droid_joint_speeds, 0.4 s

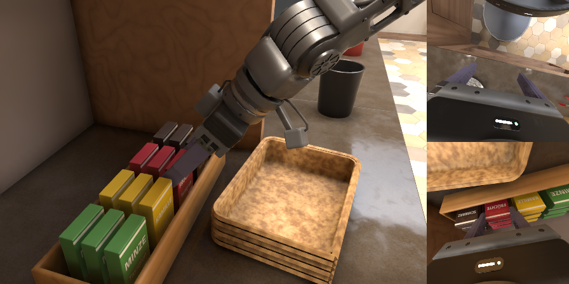R joints 111 10 38 100 -52 22 54, 153 -815 86, 0 -62 -79, 100 0 0, 61. L joints -66 20 -28 95 -7 80 40, 390 -30 228, 0 0 -100, 0 100 0, 110. Torso joints 564. Camera 563 -631 398, -81 -27 -52, -31 95 0

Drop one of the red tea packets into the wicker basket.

[0.24, -0.28, 0.18, -0.13, 0.83, 0.22, -0.75, 0.47, 0.00, 0.00, 0.00, 0.00, 0.00, 0.00, 0.00, 0.00, 0.000]
